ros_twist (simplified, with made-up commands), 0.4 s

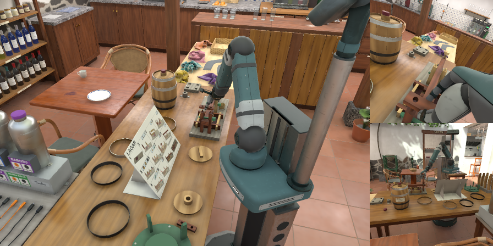R 3 -569 217, 29 -21 -93, -55 -83 1, 11, tips 16 27 125, 15 61 126, 6 45 63. Base. Camera 541 693 1049, -25 -78 -57, -95 30 0

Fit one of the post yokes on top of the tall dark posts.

twist: {linear: {x: -0.001, y: 0.001, z: -0.005}, angular: {x: -0.03, y: 0.06, z: 0.06}}
gripper: {position: 0.000}
thumb: {thumb_x: 0.000, thumb_y: 0.000, thumb_z: 0.000}
index: {index_x: 0.000, index_y: 0.000, index_z: 0.000}
middle: {middle_x: 0.000, middle_y: 0.000, middle_z: 0.000}
cmd_vel: {linear: {x: 0.000, y: 0.000}, angular: {z: 0.000}}
